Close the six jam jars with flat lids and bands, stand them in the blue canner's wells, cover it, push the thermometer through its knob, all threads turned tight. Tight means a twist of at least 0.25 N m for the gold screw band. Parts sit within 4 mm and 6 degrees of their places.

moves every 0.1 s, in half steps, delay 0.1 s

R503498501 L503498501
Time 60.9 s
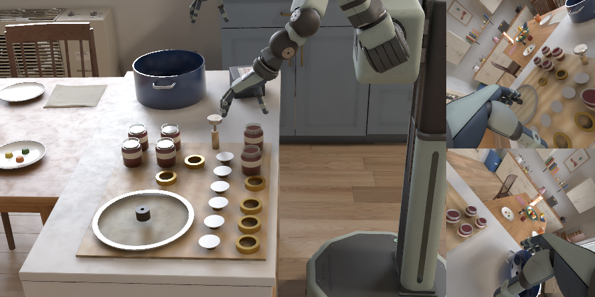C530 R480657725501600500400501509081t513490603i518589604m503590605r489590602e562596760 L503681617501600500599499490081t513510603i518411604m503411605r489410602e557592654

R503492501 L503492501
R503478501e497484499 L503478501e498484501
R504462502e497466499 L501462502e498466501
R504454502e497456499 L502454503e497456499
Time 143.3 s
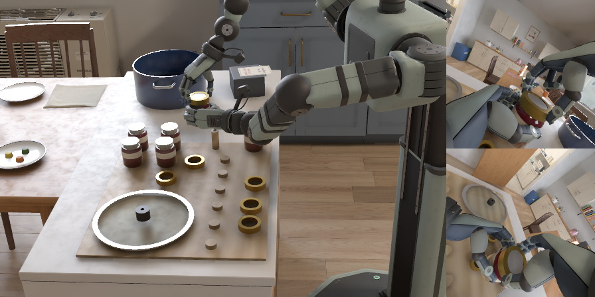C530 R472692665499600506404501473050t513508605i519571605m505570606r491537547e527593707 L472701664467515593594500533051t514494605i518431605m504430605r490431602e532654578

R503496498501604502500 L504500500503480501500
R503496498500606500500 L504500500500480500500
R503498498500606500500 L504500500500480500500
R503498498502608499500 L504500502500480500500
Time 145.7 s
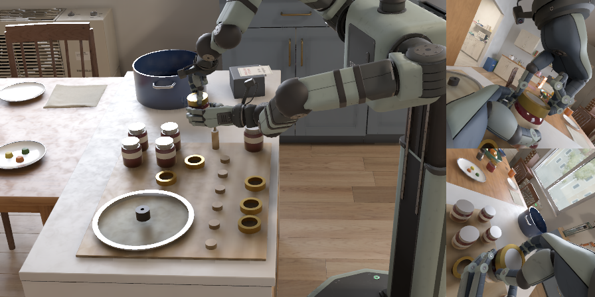C530 R473692665506600503460500591047t527508604i516570605m503566605r491537547e521600667 L472701664442514580581500559056t512496604i519428606m504428606r490429602e532658585

Rt492541488 Lt500506500i500495500m500493500r500493500
Lt501506500i499491500m500491500r500491500
Rt493541488m501484495 Lt501505500i499488499m500492499r500491500
Rt493540488i500477496m501483495 Lt501502500i499494499
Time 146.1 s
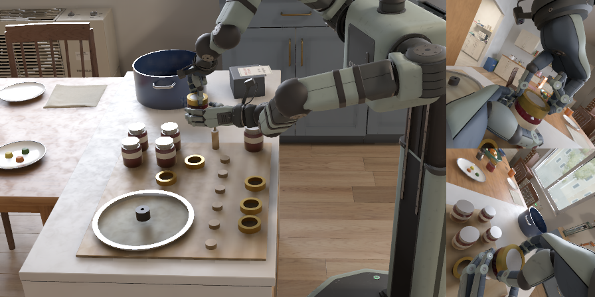C530 R472692665506600503460500592049t521508605i517571605m505568606r491537547e521600667 L472701665442514580581500559071t512503604i518418606m504419606r490420603e532658585

Li499500500m499499500r500498500
Lt500499500i500503500m499501500r499501500
Li500503500
Rt500540488i499477496m500480494 Lm500501500
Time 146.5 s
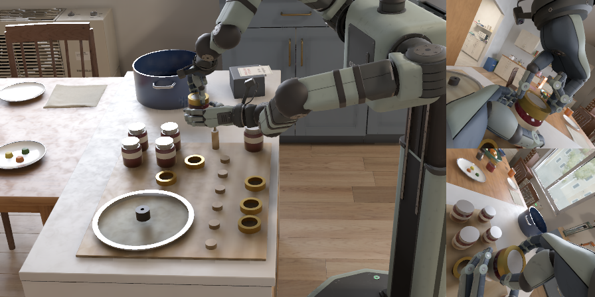C530 R472692665506600503460500592050t514508605i518570605m506570606r491537547e521600667 L472701665442514580581500559071t512503604i517419605m503418605r489418603e532658585

hold
hold
hold
L504498495
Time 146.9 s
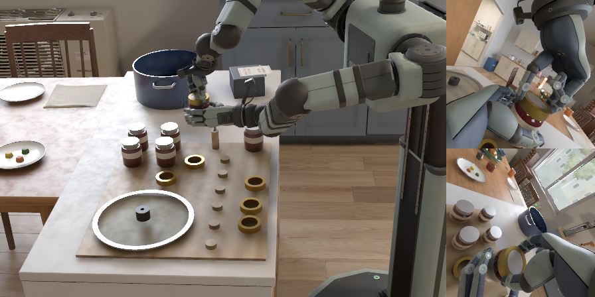C530 R472692665506600503460500592050t512508604i519570605m506570606r491537547e521600667 L472701665442514580581500559071t512502604i517420605m503419605r489418603e532658585

R504496500 L514496481500506500500
R504496502 L527492464500512500500
R502496518 L543484430500518500500
R499496539500498500500 L552482400500522500500
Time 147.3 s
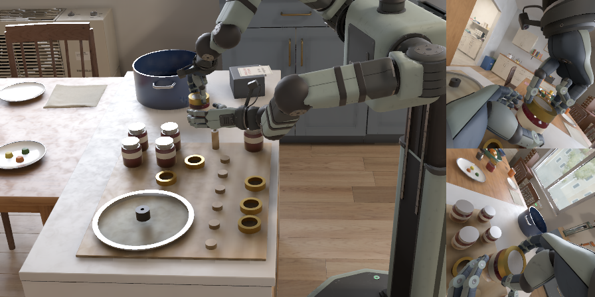C530 R472692666506600502460500592050t512508604i519570605m506570606r491537547e521600668 L477700657448515584585500553071t512502604i517420605m503419605r489419603e531651579

R496496574 L550480378501522502500
R491494604500496500500 L544480369501518502500e515454424
R487494627500494500500 L541478364500516500500e531468397
R487496635500494500500 L540478362500514500500e552480367
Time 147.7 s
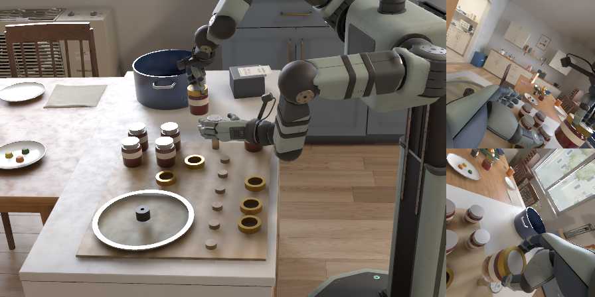C530 R470692686506600502457501590050t512508604i519570605m506570606r491537547e520597682 L486696631460515590591500541071t512502604i517420605m503419605r489419603e535640563

R488496636500494500500 L539480361501514502500e567482364
R488494632501494502500 L540480362501516502500e574472386
R488494632501496502500 L541480364500516500500e584466398
R487494635501496502500 L539480365500514500500
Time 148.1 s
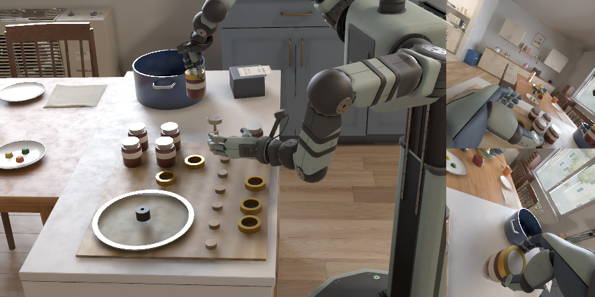C530 R467692714506600503453501588050t511508604i519570605m506570606r491537547e522596701 L494692602469514594595500531071t512502604i517420605m503419605r489419603e550634537

R486494637501494502500 L539480365500514500500
R486494637500494500500t504540488i499478496 L538480364500516500500
R486494637500494500500 L538480364500516500500e587490444
R485494636501494502500 L538480364500514500500
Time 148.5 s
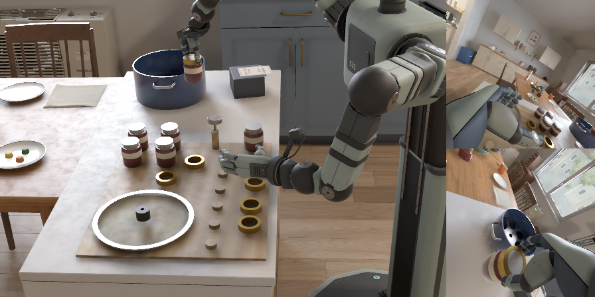C530 R463691743507600502450501587050t512508604i520570605m506570606r491537547e526599717 L502688573479514597598500521071t512502604i517420605m503419605r489419603e568629524

R486494633501494502500 L538480371500514500500e576516458
R487492635 L536482379500514500500e565530465
R487494635502496499500 L527486409500510500500e548534474
R486496633503494501500 L520492439500506500500
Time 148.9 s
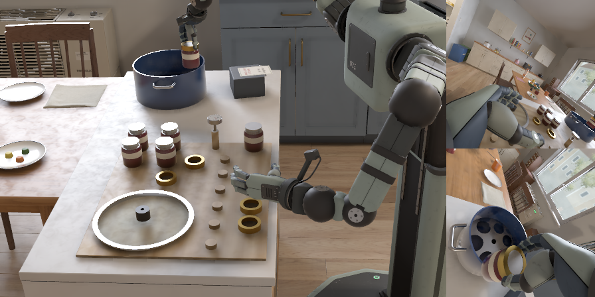C530 R460691772507600503447501585050t512508604i520570605m506570606r491537547e527606728 L508685548488514598599500513071t512502604i517420605m503419605r489419603e582633517

R485500621501494502500t505540488m498479494 L509494473
R490504602501496502500
R494506568501496502500 L503498501
R497506535
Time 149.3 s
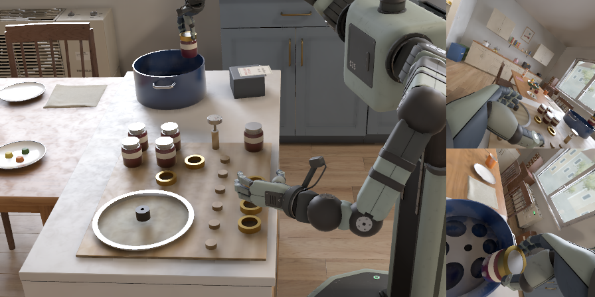C530 R457693793506600503444501583050t513508604i520570605m505570606r491537547e524618734 L509684545489514598599500511071t512502604i517420605m503419605r489419603e583635516

R500500512
hold
hold
hold
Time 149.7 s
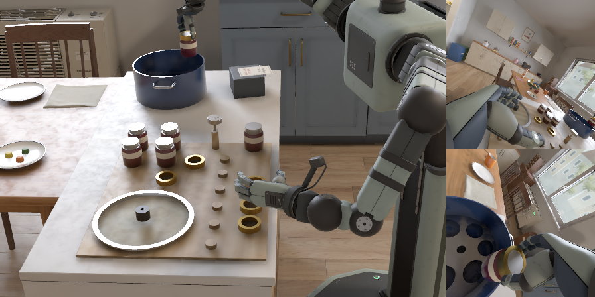C530 R457693795506600504444500583050t513508604i520570605m505569606r491537547e524620735 L509684545489514598599500511071t512502604i517420605m503419605r489419603e583635516

hold
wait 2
L502500499
R501494497 L500500500
hold
